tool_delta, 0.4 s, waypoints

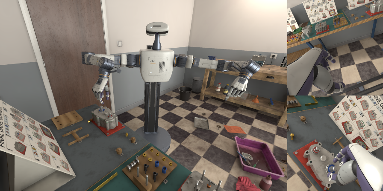R -237 373 751, 10 99 13, -43 16 -89, 18, tips 15 23 125, 15 70 126, 7 43 73, -10 40 66, -21 39 59. L 535 355 782, -26 95 17, 57 1 82, 41, tips 15 -8 124, 15 -85 126, 7 -44 74, -10 -40 66, -22 -39 60. Base. Camera 1379, 0 41 91, 100 -1 0

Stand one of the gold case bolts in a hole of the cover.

R445468517515514559501t500500500i500501500m500500500r500500499l501500499 L500500500500500500501t500500500i500500500m500500500r500500500l500500500 B500500500
